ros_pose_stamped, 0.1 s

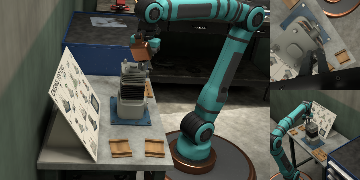R 410 135 232, 0 0 -100, -87 49 0, 12. Camera 665 1305 728, -17 -88 -45, -98 15 9
pose: {position: {x: 0.4095, y: 0.1353, z: 0.2323}, orientation: {x: 0.504, y: -0.864, z: -0.002, w: 0.000}}
gripper: {position: 0.0121}

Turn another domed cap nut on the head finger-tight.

pose: {position: {x: 0.4096, y: 0.1355, z: 0.2323}, orientation: {x: 0.240, y: -0.971, z: -0.003, w: 0.000}}
gripper: {position: 0.0000}
